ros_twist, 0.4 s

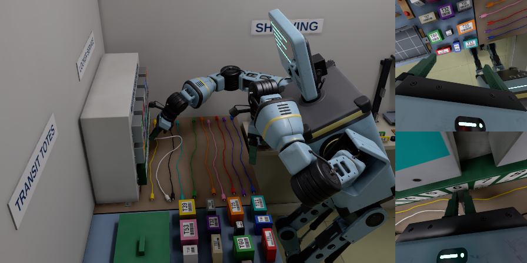R 719 -271 92, 58 0 -81, -1 -100 -1, 14. L 356 214 334, 0 -1 -100, -48 -88 1, 110. Base. Camera 626 1227 1056, -6 -84 -53, -100 8 -1

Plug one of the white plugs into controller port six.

right_twist: {linear: {x: 0.000, y: 0.000, z: 0.000}, angular: {x: 0.00, y: 0.00, z: 0.00}}
right_gripper: {position: 0.032}
left_twist: {linear: {x: 0.000, y: 0.000, z: 0.000}, angular: {x: 0.00, y: 0.00, z: 0.00}}
left_gripper: {position: 0.110}
cmd_vel: {linear: {x: 0.000, y: 0.000}, angular: {z: 0.000}}
